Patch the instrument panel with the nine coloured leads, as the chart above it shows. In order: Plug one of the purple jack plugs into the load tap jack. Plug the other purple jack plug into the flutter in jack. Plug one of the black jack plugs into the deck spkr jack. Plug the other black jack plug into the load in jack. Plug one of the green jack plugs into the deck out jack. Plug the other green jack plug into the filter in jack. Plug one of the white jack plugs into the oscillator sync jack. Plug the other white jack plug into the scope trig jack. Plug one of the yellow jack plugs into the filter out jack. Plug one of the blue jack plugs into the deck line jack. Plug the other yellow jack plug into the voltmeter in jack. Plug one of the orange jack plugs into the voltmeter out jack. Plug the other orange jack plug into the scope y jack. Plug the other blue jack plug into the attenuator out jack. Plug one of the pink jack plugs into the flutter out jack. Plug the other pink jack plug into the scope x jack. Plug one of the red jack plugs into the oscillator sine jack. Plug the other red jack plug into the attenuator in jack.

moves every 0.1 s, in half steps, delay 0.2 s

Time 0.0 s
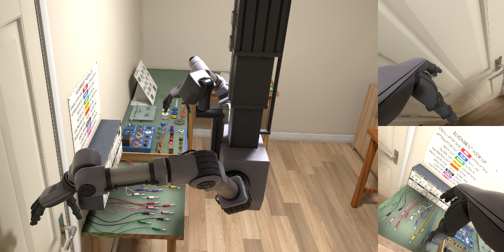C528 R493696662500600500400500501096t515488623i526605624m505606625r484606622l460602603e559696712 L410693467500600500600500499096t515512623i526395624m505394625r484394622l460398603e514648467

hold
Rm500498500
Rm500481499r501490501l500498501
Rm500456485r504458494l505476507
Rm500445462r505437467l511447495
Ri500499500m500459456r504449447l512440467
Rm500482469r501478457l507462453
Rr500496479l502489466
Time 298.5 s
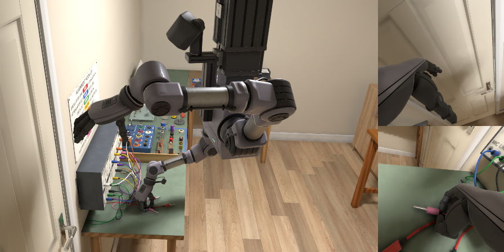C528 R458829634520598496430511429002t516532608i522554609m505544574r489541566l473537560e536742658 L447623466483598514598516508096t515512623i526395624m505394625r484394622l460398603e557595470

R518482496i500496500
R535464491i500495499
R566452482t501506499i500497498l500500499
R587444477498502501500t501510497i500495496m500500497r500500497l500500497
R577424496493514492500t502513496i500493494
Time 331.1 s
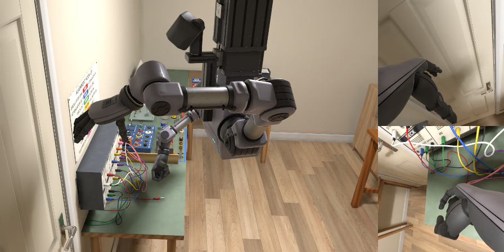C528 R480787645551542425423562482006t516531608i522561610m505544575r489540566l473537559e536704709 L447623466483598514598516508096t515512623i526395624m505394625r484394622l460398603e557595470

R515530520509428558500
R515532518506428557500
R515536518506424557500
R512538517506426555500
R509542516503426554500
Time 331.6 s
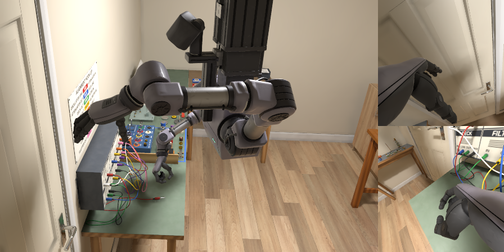C528 R484797652556576466429523434006t516531608i522561610m505544575r489540566l473537559e538711705 L447623466483598514598516508096t515512623i526395624m505394625r484394622l460398603e557595470

R508550516503426552500
R498570513501430548500
R479582507501442540500
R435572503500466525500
R399550502501486510500
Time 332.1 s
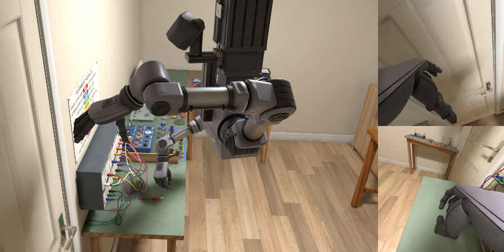C528 R484812657526596496479501402006t516531608i522561610m505544575r489540566l473537559e539724692 L447623466483598514598516508096t515512623i526395624m505394625r484394622l460398603e557595470

R392526504
R417510503
R457502504
R484500503
R501500502
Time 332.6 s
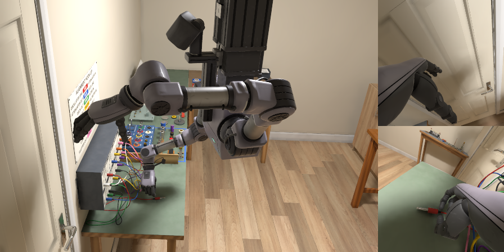C528 R462822658520598498489500401006t516531608i522561610m505544575r489540566l473537559e520734679 L447623466483598514598516508096t515512623i526395624m505394625r484394622l460398603e557595470

hold
hold
hold
hold
hold
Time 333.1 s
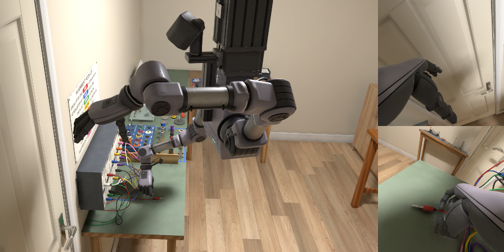C528 R461822658519598498489501401006t516531608i522561610m505544575r489540566l473537559e521734679 L447623466483598514598516508096t515512623i526395624m505394625r484394622l460398603e557595470

R505508490500498500500
R511516482500494500500
R515524476499492498500
R512528479500494500500
R506526487500496500500
R503522497
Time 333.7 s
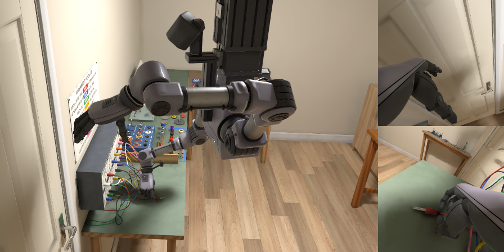C528 R464826654520598499493500400006t516531608i522561610m505544575r489540566l473537559e520737674 L447623466483598514598516508096t515512623i526395624m505394625r484394622l460398603e557595470

hold
hold
hold
R500502500500502500500i500499500
Rt500503501i500495500
R500502500500504500500
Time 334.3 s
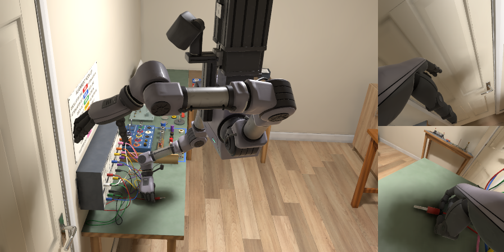C528 R464829654520598499494501400006t516532608i522561609m505544575r489540566l473537559e519738672 L447623466483598514598516508096t515512623i526395624m505394625r484394622l460398603e557595470

Rt499504500i499495500
R501504497500504500500i499495500
Rt499503500i499495500
R502502499498504501500t500499501i500498500
R504500501t501502499i500498498m500500499r500500499l500500499
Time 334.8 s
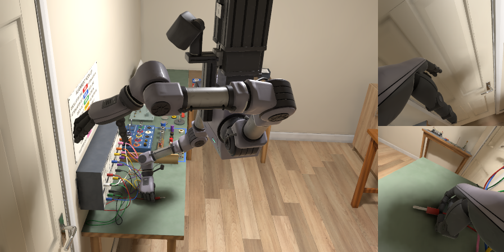C528 R464829654520598499491501400000t516535607i521554609m505544575r489540566l473537559e520737673 L447623466483598514598516508096t515512623i526395624m505394625r484394622l460398603e557595470

R515484501500502500500t501508497i499492495m500500497r500500497l500500498
R534466499t501510496i499491494l500500497
R565454497t501505498i500494497m500500497r500500497
R587446496499502498500i500495498m500500497r500500497l500500498
R576428494499514492500t502506498i500494497m500500497l500500498
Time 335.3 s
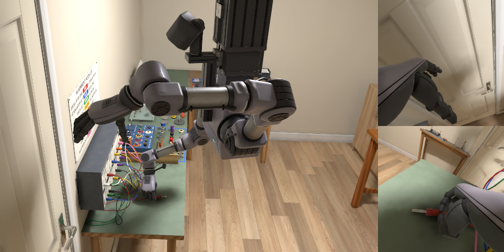C528 R469824654519598499489501401000t515537607i521552608m505544572r489540563l473538557e530734679 L447623466483598514598516508096t515512623i526395624m505394625r484394622l460398603e557595470

R546414493498526482500t502507497i500493496m500500497r500500497l500500498
R515418489498544469500t502509496i500492495m500500497l500500498
R498434488499558458500t502510496i499490495m500500497r500501497l500501498
R487446487497564454500t502511495i499490494m500500497r500501497l500501498
R484454489497564454500m500500497l500501498
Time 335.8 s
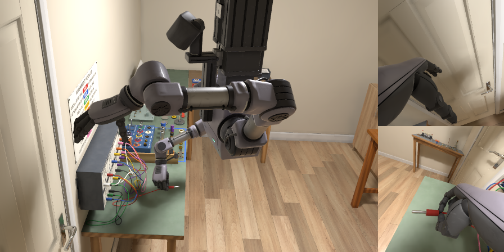C528 R483805651534594492466505406000t515537608i521552609m505544567r489540559l473538554e540720696 L447623466483598514598516508096t515512623i526395624m505394625r484394622l460398603e557595470

R481460487497564453500t503512495i499489493r500501498
R479464486494564451500m500501498l500501499
R477468487494564451500
R477470487494562451500
R477472487492562452500
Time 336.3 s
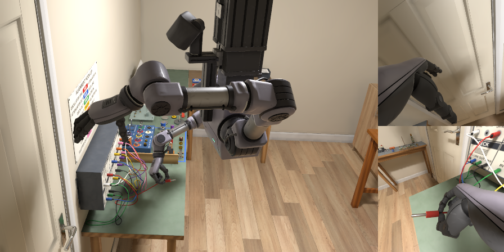C528 R479793647558573463426527438000t514538608i521551609m505544563r488542556l472539552e536713703 L447623466483598514598516508096t515512623i526395624m505394625r484394622l460398603e557595470

R477472487492562450500
R477474487491562448500
R474476485491560448500
R474478485489558449500
R474480485489556449500
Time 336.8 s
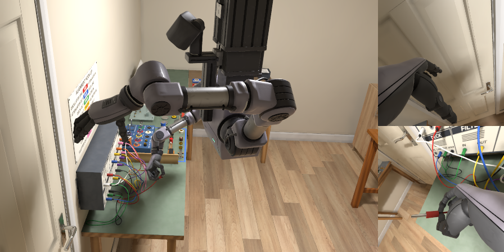C528 R472784642553542426423560480000t514538608i521551609m505545563r488542556l472539551e534709707 L447623466483598514598516508096t515512623i526395624m505394625r484394622l460398603e557595470

R472480484489558447500
R470480485487558448500
R468480485487556448500
R468482485486554446500
R465482484484554446500
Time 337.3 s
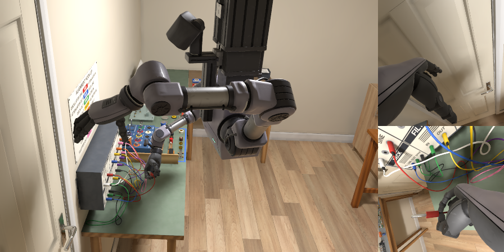C528 R464778637520515403456590505000t514538608i521551609m505545563r488542556l472539551e533708708 L447623466483598514598516508096t515512623i526395624m505394625r484394622l460398603e557595470

R463484485484554446500
R461484484484554444500
R459484484482552445500
R453484484481552443500t503510495i499490494r500501500l500501499
R447484486482550445500t503512494i499489493
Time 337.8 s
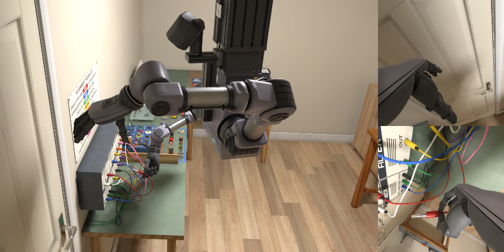C528 R452773632476502403507600500000t514538608i521551609m505545563r488542556l472539551e533710706 L447623466483598514598516508096t515512623i526395624m505394625r484394622l460398603e557595470

R441486488482542453500
R437488489485532463500
R436492492492518477500
R444496496497508491500
R464498499t504510495i499490494
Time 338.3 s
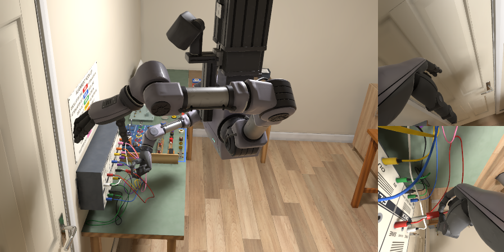C528 R436769630443506418543587477000t513538608i521551609m505545563r488543556l472540550e527719699 L447623466483598514598516508096t515512623i526395624m505394625r484394622l460398603e557595470

Rt503506497i499494496
Rt503505498i499495497
hold
hold
hold
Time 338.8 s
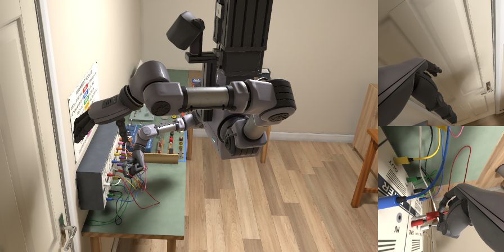C528 R430769629442507419544586475000t513537608i521551609m505545563r488543556l472540550e524722696 L447623466483598514598516508096t515512623i526395624m505394625r484394622l460398603e557595470

hold
hold
hold
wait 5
R488502496496510495500
R477502493495520491500
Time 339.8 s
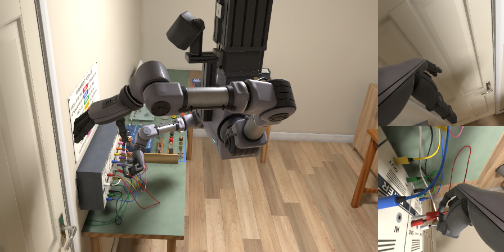C528 R430769629442507419544586475000t513537608i521551609m505545563r488543556l472540550e524722696 L447623466483598514598516508096t515512623i526395624m505394625r484394622l460398603e557595470

R477502493496516495500
R482500497
R485500501
R487500500
R490502501
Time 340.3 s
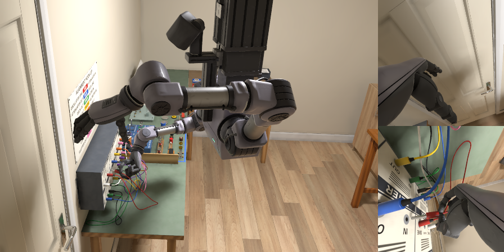C528 R425769629434507425545584469000t513537608i521551609m505545563r488543556l472540550e523725692 L447623466483598514598516508096t515512623i526395624m505394625r484394622l460398603e557595470

R492500503
R497498511500496500500
R501498523500494500500
R500496532503492501500
R496496531503490503500i499493496
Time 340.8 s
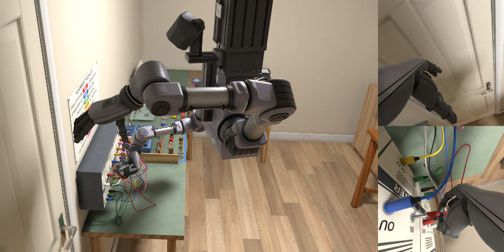C528 R423769630436507424545584469000t513537608i521552609m505545563r488543556l472540550e521724694 L447623466483598514598516508096t515512623i526395624m505394625r484394622l460398603e557595470

R488494527504490507500t504507497
R484492522504492507500t504508497i499491495
R487494513504494505500t504509496i499489493
Rt504509496i499488492
Rt504510495i499487491
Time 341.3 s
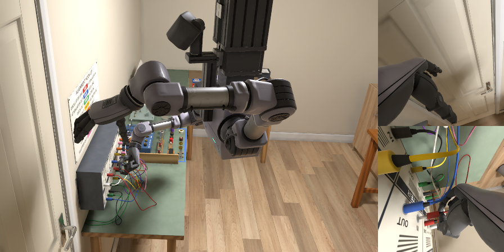C528 R423769637441507419544586476000t513539607i521553611m505545563r488543556l472540550e518719698 L447623466483598514598516508096t515512623i526395624m505394625r484394622l460398603e557595470

hold
hold
hold
hold
hold
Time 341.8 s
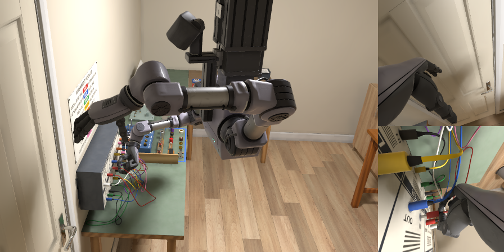C528 R422768637442507419544587476000t513539607i521553611m505545563r488543556l472540550e517719698 L447623466483598514598516508096t515512623i526395624m505394625r484394622l460398603e557595470

R492498501
R487496500
R480494498
R473492496501500502500
R471490495499500504500
R469488496
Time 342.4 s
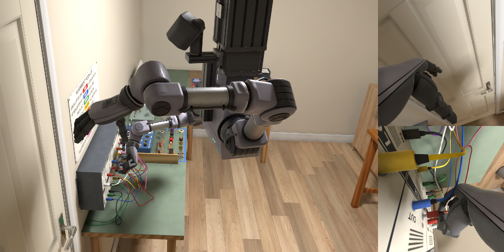C528 R420768637442508419544586477000t513540606i521553611m505545563r488543556l472540550e515721696 L447623466483598514598516508096t515512623i526395624m505394625r484394622l460398603e557595470

R469486496499500504500
R468486494
R470486493
R473488494
R480494498
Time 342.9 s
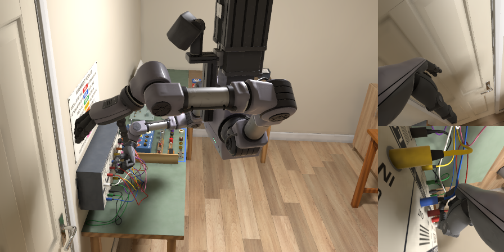C528 R418768636442507419544587476000t514542605i522555610m505545563r488543556l472540550e513722695 L448623466484598514598515508096t515512623i526395624m505394625r484394622l460398603e557595470

R490500501501500502500
R499502503
R505504503502500499500
R504502501
hold
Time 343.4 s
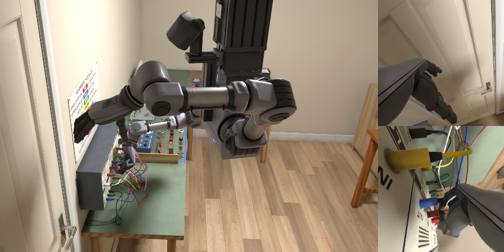C528 R418768637442507419544587476000t514540606i521553611m505545563r488543556l472540550e515721696 L447623466483598514598516508096t515512623i526395624m505394625r484394622l460398603e557595470

Rt503506499i499490494
Rt502503500i499492496
hold
hold
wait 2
R502500499t502503499i499494496m500500501r500500501l500500501
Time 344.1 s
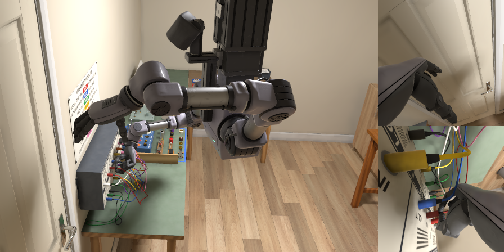C528 R419768637442508419544587477000t514539607i521553611m505545563r488543556l472540550e515721696 L447623466483598514598516508096t515512623i526395624m505394625r484394622l460398603e557595470

R504500501t502496501i500503498m500499505r500498504l500499504
R505500503t501489502i501512498m500499509r500497507
R507500508t501487501i501515498m500501508r500499505l501497506
R508500518t500488501m500500507r500499506l501498506
R514498529t500494499
R537498534t500498499r500499503
R560500535
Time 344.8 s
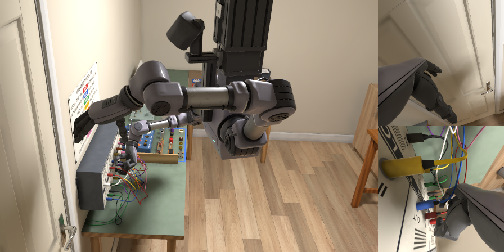C528 R420768639442508419544587477016t515524609i523568609m505544573r489540564l473537558e516717700 L447623466483598514598516508096t515512623i526395624m505394625r484394622l460398603e557595470

R581502534497498499500t500501500
R590502529496496499500
R595502519494494500500
R596504510492494501500
R595506508492494501500
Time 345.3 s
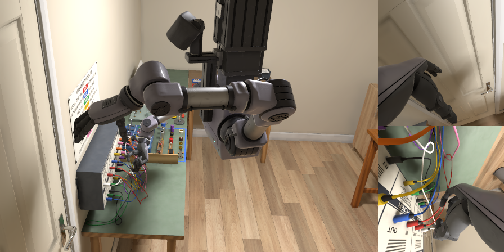C528 R439768648443506418544586476017t515524608i523568609m505544574r489540566l473537560e520693716 L447623466483598514598516508096t515512623i526395624m505394625r484394622l460398603e557595470

R591504508492494501500
R580502505494494500500
R563502504494494500500
R535500503
hold
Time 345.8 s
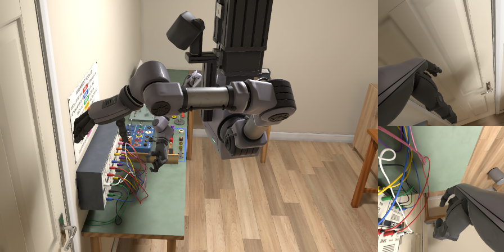C528 R462769650446501416545585472017t515524608i523568609m505544574r489540566l473537560e516678721 L447623466483598514598516508096t515512623i526395624m505394625r484394622l460398603e557595470

R500498500
hold
hold
hold
hold
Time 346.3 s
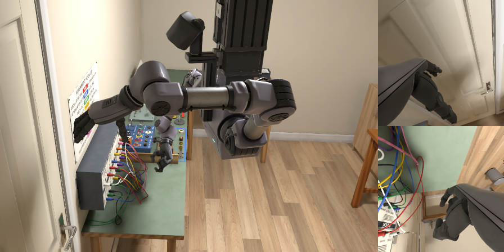C528 R465769650447500415545584472017t515524608i523568609m505544574r489540566l473537560e516677721 L447623466483598514598516508096t515512623i526395624m505394625r484394622l460398603e557595470

hold
hold
hold
hold
hold
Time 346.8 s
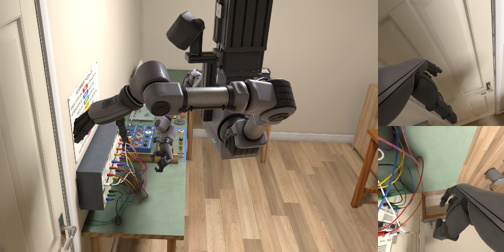C528 R465769650447500415546584472017t515524608i523568609m505544574r489540566l473537560e516677721 L447623466483598514598516508096t515512623i526395624m505394625r484394622l460398603e557595470

done
